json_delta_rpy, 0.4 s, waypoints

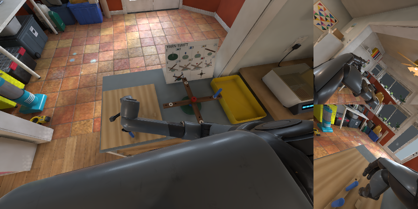R 442 81 170, 0 0 -100, 98 21 0, 35, tips 16 21 124, 26 72 125, 6 72 125, -13 40 67. L 437 461 772, 99 -13 1, -13 -96 -23, 96, tips 17 13 122, 29 -106 123, 6 -107 125, -18 -107 121. Base. Head -13 62. Camera 113 -14 778, 46 -11 -88, -23 -97 0

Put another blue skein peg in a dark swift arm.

{"right": {"position": {"x": -0.3, "y": 7.1, "z": -13.7}, "rotation": {"roll": 0.5, "pitch": -0.1, "yaw": 1.0}, "thumb": {"thumb_x": 0.1, "thumb_y": -0.2, "thumb_z": 0.0}, "index": {"index_x": -0.4, "index_y": 0.5, "index_z": 0.0}, "middle": {"middle_x": 0.0, "middle_y": 0.1, "middle_z": 0.0}, "ring": {"ring_x": -0.2, "ring_y": 0.0, "ring_z": 0.1}}, "left": {"position": {"x": -0.2, "y": -0.8, "z": 0.4}}}
